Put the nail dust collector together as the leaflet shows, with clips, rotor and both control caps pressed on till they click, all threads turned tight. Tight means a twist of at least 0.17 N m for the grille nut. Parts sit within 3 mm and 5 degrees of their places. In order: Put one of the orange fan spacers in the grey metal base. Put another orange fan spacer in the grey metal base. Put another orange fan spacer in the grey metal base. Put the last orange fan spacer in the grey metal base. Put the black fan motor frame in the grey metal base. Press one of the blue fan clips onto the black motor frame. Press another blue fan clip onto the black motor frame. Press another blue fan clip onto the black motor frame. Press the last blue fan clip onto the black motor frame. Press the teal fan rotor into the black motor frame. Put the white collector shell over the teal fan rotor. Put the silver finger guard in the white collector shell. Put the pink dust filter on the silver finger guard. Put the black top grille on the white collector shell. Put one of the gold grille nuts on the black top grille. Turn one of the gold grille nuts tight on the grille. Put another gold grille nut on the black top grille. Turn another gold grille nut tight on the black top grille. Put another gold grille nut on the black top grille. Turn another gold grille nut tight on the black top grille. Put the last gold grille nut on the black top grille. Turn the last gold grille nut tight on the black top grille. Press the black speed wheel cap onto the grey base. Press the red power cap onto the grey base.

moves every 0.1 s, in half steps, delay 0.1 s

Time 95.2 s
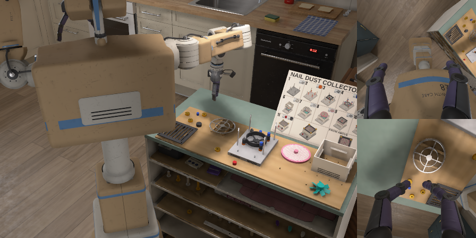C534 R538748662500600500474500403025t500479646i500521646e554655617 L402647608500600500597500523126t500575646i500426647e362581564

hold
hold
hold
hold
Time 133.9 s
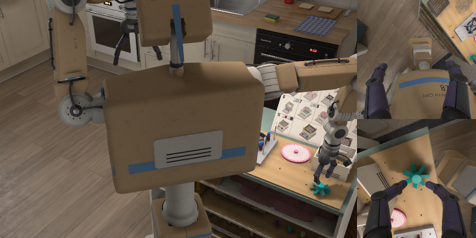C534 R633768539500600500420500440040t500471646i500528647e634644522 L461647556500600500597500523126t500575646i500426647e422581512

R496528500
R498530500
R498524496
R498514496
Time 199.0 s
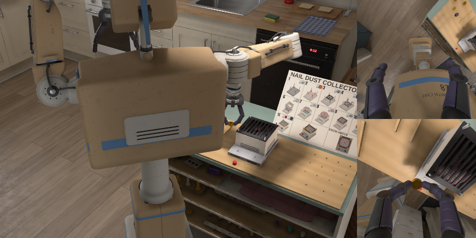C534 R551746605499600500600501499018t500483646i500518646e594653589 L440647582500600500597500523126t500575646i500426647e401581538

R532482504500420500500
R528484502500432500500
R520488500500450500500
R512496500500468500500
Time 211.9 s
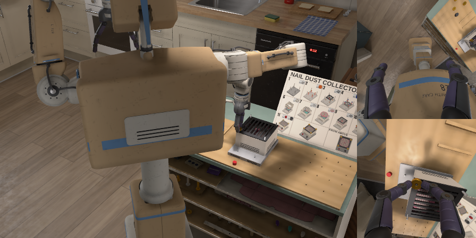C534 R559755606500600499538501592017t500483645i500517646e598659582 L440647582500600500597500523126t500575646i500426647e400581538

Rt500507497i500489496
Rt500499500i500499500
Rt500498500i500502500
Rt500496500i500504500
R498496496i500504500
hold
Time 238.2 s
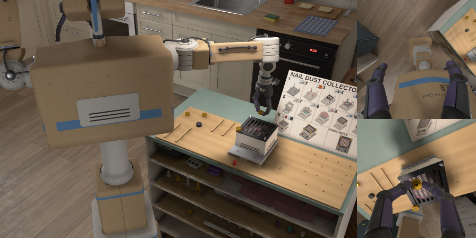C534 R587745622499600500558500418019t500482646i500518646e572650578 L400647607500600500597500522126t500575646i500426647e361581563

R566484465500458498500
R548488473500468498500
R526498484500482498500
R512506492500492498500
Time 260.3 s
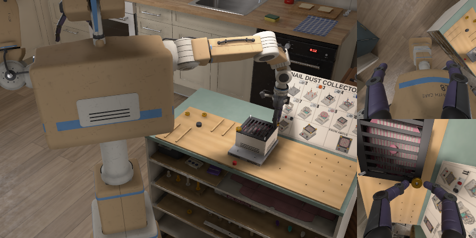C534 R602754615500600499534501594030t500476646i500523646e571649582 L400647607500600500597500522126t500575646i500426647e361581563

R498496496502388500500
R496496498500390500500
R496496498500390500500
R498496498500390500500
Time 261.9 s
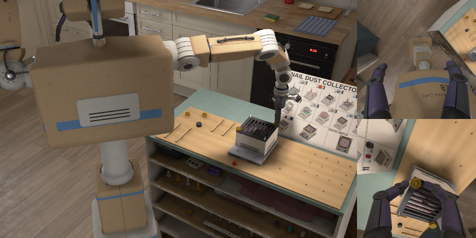C534 R602754615500600499493499400030t500476646i500523646e571648583 L400647607500600500597500522126t500575646i500426647e361581563

R498496496502388502500t500503499i500497499
R498498496500390500500t500509497i500487496
R498498496500414500500t500504500i500496500
R498498498500458500500t500502501i500499501
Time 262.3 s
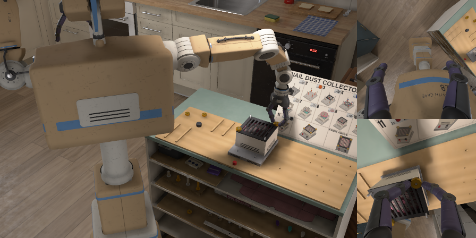C534 R602754615500600499569500427020t500481644i500517645e571648583 L400647607500600500597500522126t500575646i500426647e361581563

Rt500507498i500490497
Rt500518492i500473488
Rt500526486i500463478
hold
R496496496502524500500t500527487i500463478
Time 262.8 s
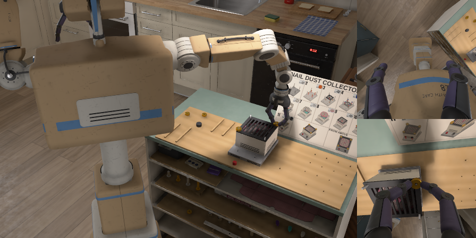C534 R602754615500600499576500435016t500483645i500516645e571649584 L400647607500600500597500522126t500575646i500426647e361581563

R498496496500568500500
R498496496500598500500
R498496496500606498500
R498496496500608498500
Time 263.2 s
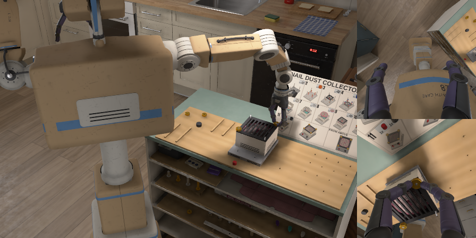C534 R602754615499600500532500405016t500483645i500516645e571648583 L400647607500600500597500522126t500575646i500426647e361581563

R498496496500608498500
R498496496500610500500
R498496496500608500500
R498496496498608500500
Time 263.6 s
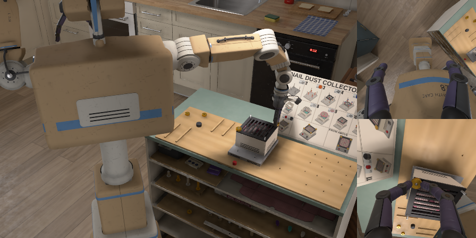C534 R602754615499600500452500412016t500483645i500516645e571648583 L400647607500600500597500522126t500575646i500426647e361581563

R498496496498608500500
R498496496500608498500
R498496496500606498500
R498498494500608500500
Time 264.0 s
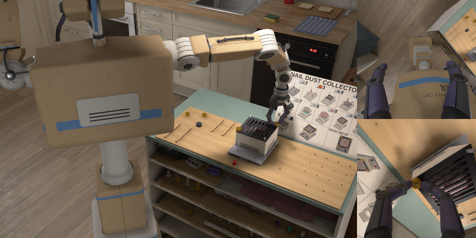C534 R602754615500600500403500475016t500483645i500516645e571648583 L400647607500600500597500522126t500575646i500426647e361581563

R498500494500606500500
R500504496498608500500t500519490i500466480
R500504496498610500500t500520489i500465479
R498504494500608498500
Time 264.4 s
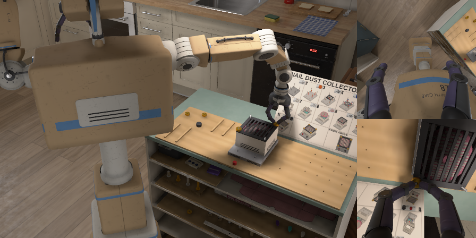C534 R601753615499600499415500553007t500489643i500513644e571648583 L400647607500600500597500522126t500575646i500426647e361581563

R498504494500608498500
R498504494498606500500
R498504494498608500500
R498504494498608500500
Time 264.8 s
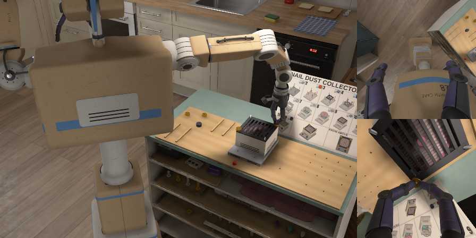C534 R602753615500600500480500598007t500489643i500513644e571648583 L400647607500600500597500522126t500575646i500426647e361581563

R498504494500610500500
R498504494500586500500
R498504494498542500500
hold
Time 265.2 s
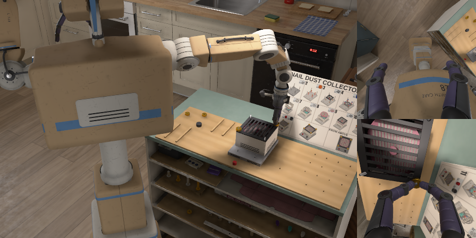C534 R601753616499600500546500589008t500488643i500514645e571648583 L400647607500600500597500522126t500575646i500426647e361581563

hold
hold
R500496492t500518490i500468481
R500488492t500505497i500484492
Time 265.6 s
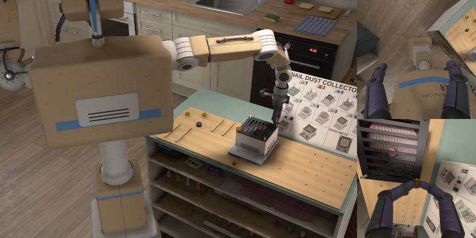C534 R601753616499600500547501588008t500488643i500514645e571649583 L400647607500600500597500522126t500575646i500426647e361581563

R500486492t500490502i500505500
Rt500485503i500513502
Rt500484503i500516502
Rt500492502i500511502
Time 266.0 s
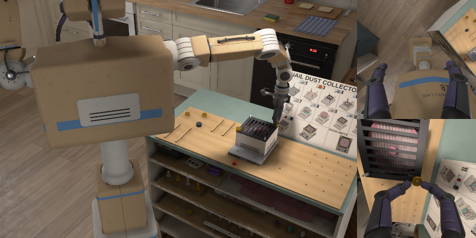C534 R602752615499600499548501588026t500477645i500520646e571647582 L400647607500600500597500522126t500575646i500426647e361581563

Rt500498500i500504500
hold
hold
hold
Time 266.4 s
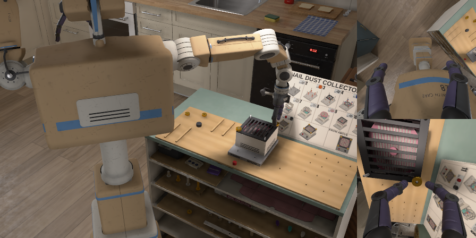C534 R602752615499600499548501588037t500473646i500527646e571647582 L400647607500600500597500522126t500575646i500426647e361581563

R498496496
R498498498
hold
hold
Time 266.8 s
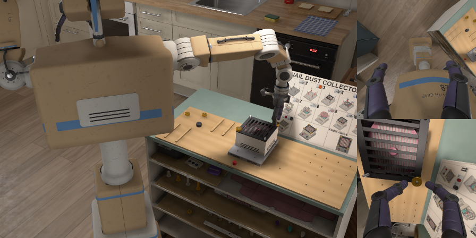C534 R602752615499600499548501588037t500473646i500527646e571648582 L400647607500600500597500522126t500575646i500426647e361581563

hold
hold
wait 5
R498498496500488500500
R498502496502474500500
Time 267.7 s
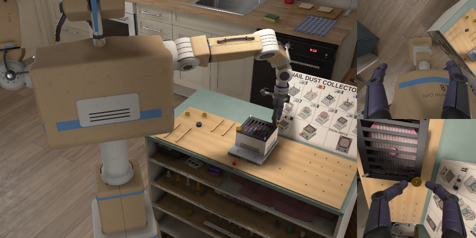C534 R602752615499600499548501588037t500473646i500527646e571648582 L400647607500600500597500522126t500575646i500426647e361581563

R498504498502464500500
R498506498500462500500
R498508496500472500500
R498506496500484498500t500504500i500496500
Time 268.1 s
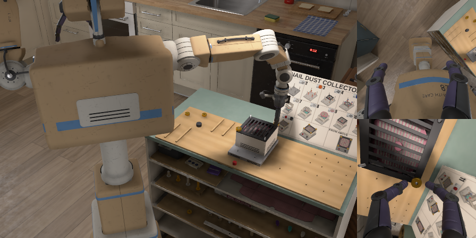C534 R602754615499600499525501597037t500473646i500527646e571649583 L400647607500600500597500522126t500575646i500426647e361581563

R496502496
Rt500504500i500496500
Rt500504500i500496500
Rt500504500i500496500
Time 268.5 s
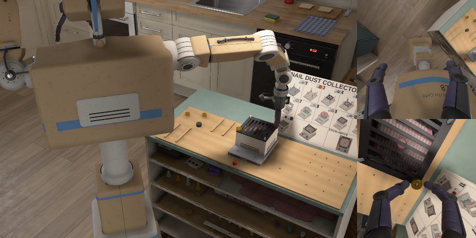C534 R602755615500600499518501598030t500477646i500523646e571649583 L400647607500600500597500522126t500575646i500426647e361581563

Rt500504500i500496500
Rt500504500i500496500
Rt500504500i500496500
Rt500501500i500499500
Rt500506498i500491497
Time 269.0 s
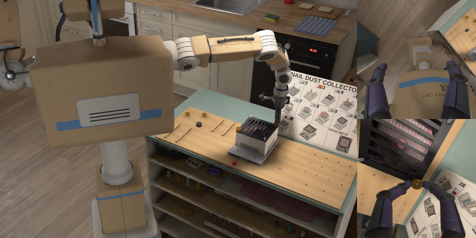C534 R602755615500600499518501598020t500482646i500519647e571649583 L400647607500600500597500522126t500575646i500426647e361581563

R498498498t500511495i500483493
Rt500515494i500478491
Rt500514494
Rt500515494
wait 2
R498496498500522500500t500522489i500469484
R498496498500542500500t500528485i500462477
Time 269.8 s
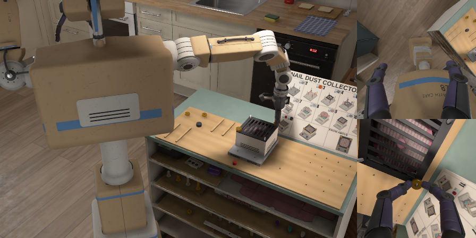C534 R602755615500600499519501598017t500483646i500517646e571649583 L400647607500600500597500522126t500575646i500426647e361581563

R498496496502532500500i500462477
Rt500528485i500461477
R498496498500502500500
hold
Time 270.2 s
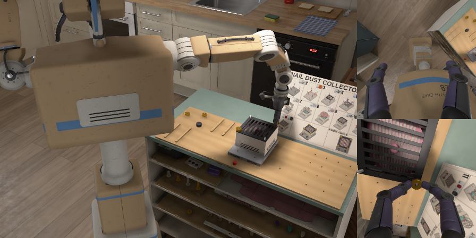C534 R602755615500600500538500593016t500484645i500517646e571649583 L400647607500600500597500522126t500575646i500426647e361581563

hold
Rt500522490i500469485
Rt500508497i500489496
Rt500499500i500501500
Rt500497500i500503500
Rt500496500i500504500
Rt500492500i500508500
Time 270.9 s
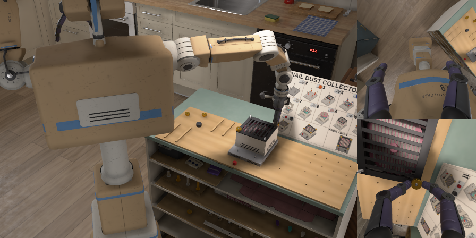C534 R602755615500600499538501593021t500481646i500519646e571650584 L400647607500600500597500522126t500575646i500426647e361581563

Rt500492500
Rt500495500
Rt500499500
hold
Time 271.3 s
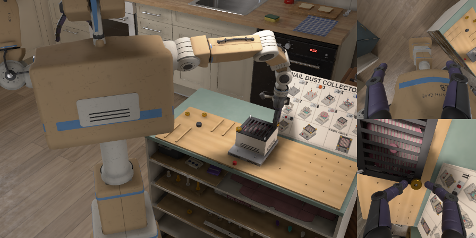C534 R602755615499600499538501592037t500472646i500526646e571650584 L400647607500600500597500522126t500575646i500426647e361581563

R498494496
R494480498500498500500
R488466502500494500500
R472468512500482500500
R452476523500466500500
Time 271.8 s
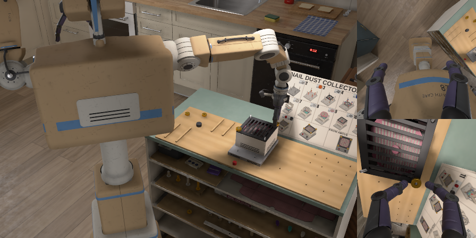C534 R601752616500600499536501593037t500473646i500527646e571647582 L400647607500600500597500522126t500575646i500426647e361581563

R427484537500448500500
R409488551500434500500
R401490557500428502500
R397494557500424502500
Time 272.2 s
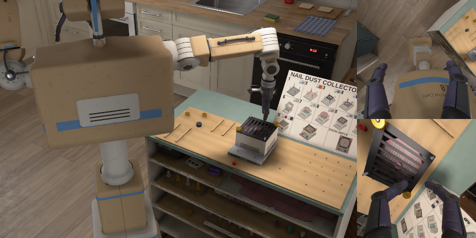C534 R586748624500600500500500600037t500473646i500527646e571646583 L400647607500600500597500522126t500575646i500426647e361581563

R397504557500424500500
R399512555500426500500
R399520555500428502500
R401526557500428502500
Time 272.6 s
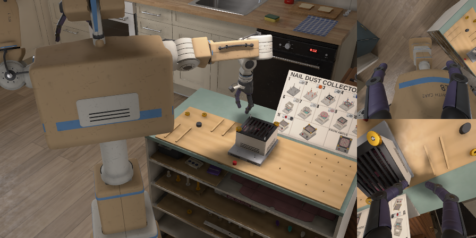C534 R564749638500600499445501583037t500473646i500527646e568655591 L400647607500600500597500522126t500575646i500426647e361581563

R401530557500428500500
R399530555502428500500e445544569
R401528553502428500500e439532569
R401528555502428500500e427528575
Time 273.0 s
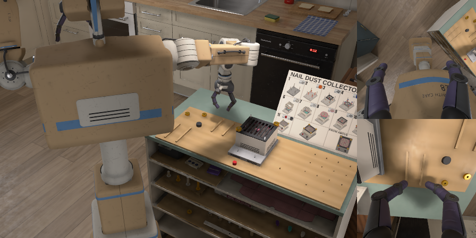C534 R543756651499600499409500542037t500473646i500527646e558666605 L400647607500600500597500522126t500575646i500426647e361581563

R401528555502428500500e419524571
R403528555502428500500
R405528553502430500500
R413524547502436500500
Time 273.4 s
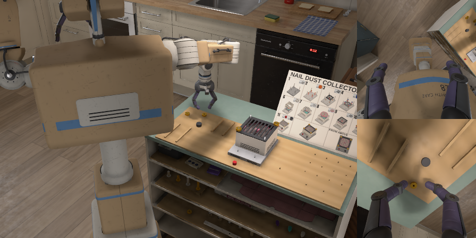C534 R521764664499600499401499487037t500473646i500527646e541672620 L400647607500600500597500522126t500575646i500426647e361581563

R427518539502446500500
R442516531502458500500
R464514518502474498500
R482512506502488498500
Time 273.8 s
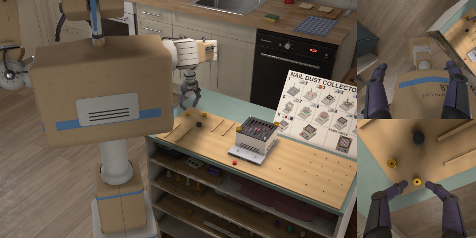C534 R505769674499600499415498448037t500473646i500527646e521674630 L400647607500600500597500522126t500575646i500426647e361581563

R494508498
R498502496502498500500
hold
hold
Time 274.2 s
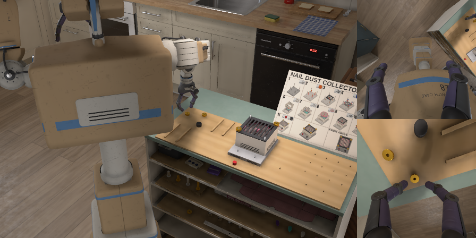C534 R503772675500600499418499443037t500473646i500527646e516675631 L400647607500600500597500522126t500575646i500426647e361581563

hold
hold
R500494494
hold
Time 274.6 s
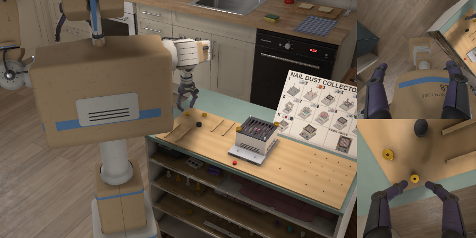C534 R503772675500600500418500443037t500473646i500527646e516675631 L400647607500600500597500522126t500575646i500426647e361581563

hold
R498496494
hold
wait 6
R498500496500512500500
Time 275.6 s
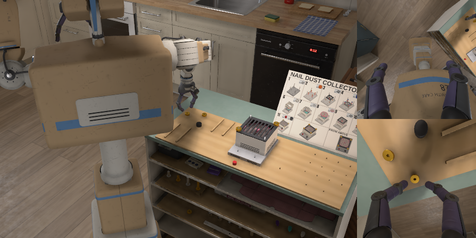C534 R503772675500600500418500443037t500473646i500527646e517675630 L400647607500600500597500522126t500575646i500426647e361581563

R500506498500526500500
R500512500500538500500
R502516500500542500500
R500522496500532500500
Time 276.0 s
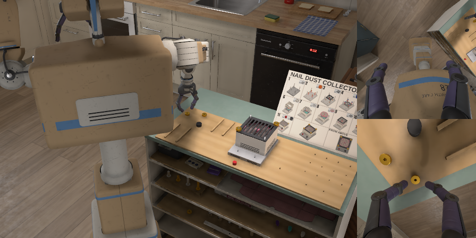C534 R504774676499600499409499458037t500473646i500527646e513677630 L400647607500600500597500522126t500575646i500426647e361581563

R498524496500516498500
R498514498502506498500e448512497 Le504502502
R500506496t500504500i500496500e462504495
R498496496e486498498
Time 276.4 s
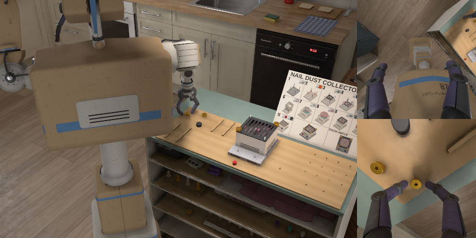C534 R504780676500600499404499473037t500473646i500527646e503681631 L400647607500600500597500522126t500575646i500426647e362582562

Rt500504500
Rt500504500i500496500
Rt500504500
Rt500504500i500496500
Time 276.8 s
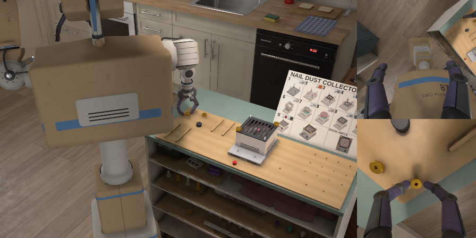C534 R504780676500600500404500473028t500478646i500522646e501680630 L400647607500600500597500522126t500575646i500426647e361581563

Rt500504500i500496500
Rt500504500
Rt500501500i500500501
Rt500503499i500495499
Rt500506497i500490496
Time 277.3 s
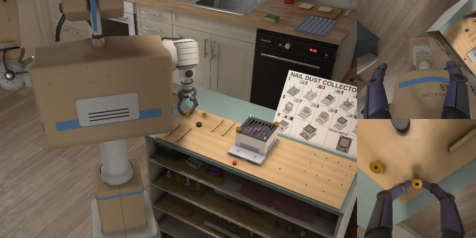C534 R504780676500600500404500473021t500482646i500520647e501680630 L400647607500600500597500522126t500575646i500426647e361581563

Rt500508497i500487495
hold
Rt500508497i500488496
hold
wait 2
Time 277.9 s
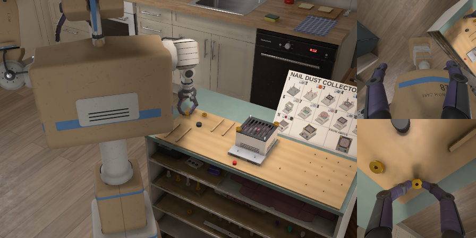C534 R504780676500600500404500473018t500483645i500518646e501680630 L400647607500600500597500522126t500575646i500426647e361581563

R498486494
R500478490e520492506
R504470486498494500500e554488499
R514466480498486500500e580490495
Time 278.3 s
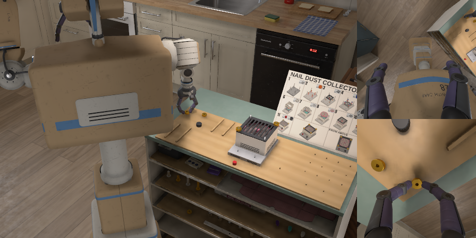C534 R504778676500600500404500473018t500483645i500518646e503679630 L400647607500600500597500522126t500575646i500426647e361581563

R530464476500470500500
R546468465500450502500
R561466455500434502500
R573462451500422502500
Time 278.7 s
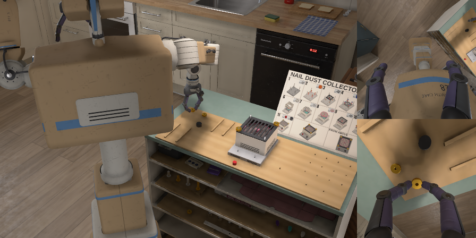C534 R512771671500600500416500446018t500483645i500518646e524677627 L400647607500600500597500522126t500575646i500426647e361581563

R577460447498416502500
R579460447498416502500
R579460449498416500500
R579460449500414500500
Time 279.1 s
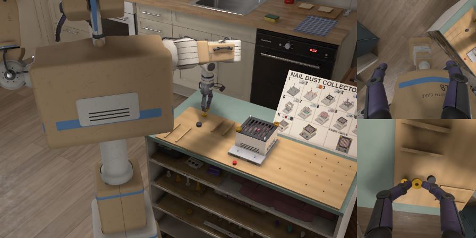C534 R530763660500600500464500407018t500483645i500518646e545670618 L400647607500600500597500522126t500575646i500426647e361581563

R577462449500416502500
R577460449498418502500
R577460449500418500500
R579460449500416500500
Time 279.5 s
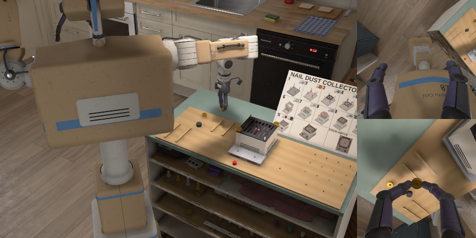C534 R547755649500600500527500404018t500483645i500518646e559661606 L400647607500600500597500522126t500575646i500426647e361581563

R579460449500416500500
R575462453500418500500
R573464455500422500500
R565468459498430500500
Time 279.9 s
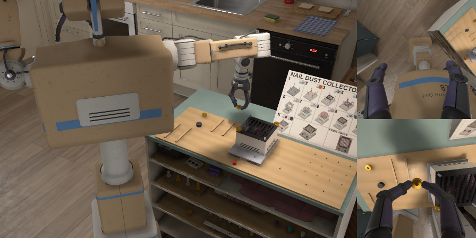C534 R565747639500600500579500438018t500483645i500518646e567653593 L400647607500600500597500522126t500575646i500426647e361581563

R550472467498444500500
R534480474500460500500
R520494484500476500500
R508504492500490500500
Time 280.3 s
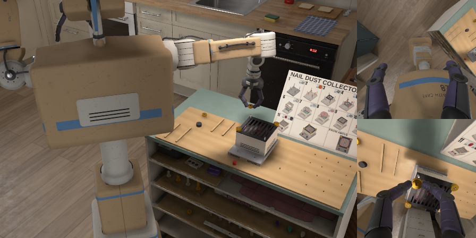C534 R575743633500600500596500472018t500483645i500518646e570649585 L400647607500600500597500522126t500575646i500426647e361581563

R502504496500496500500
R498498496
hold
hold
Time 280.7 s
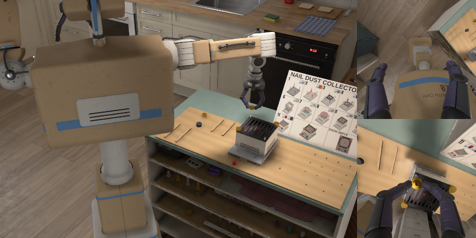C534 R576744632500600499597500475018t500483645i500518646e570649585 L400647607500600500597500522126t500575646i500426647e361581563

hold
hold
R498498500
hold
hold
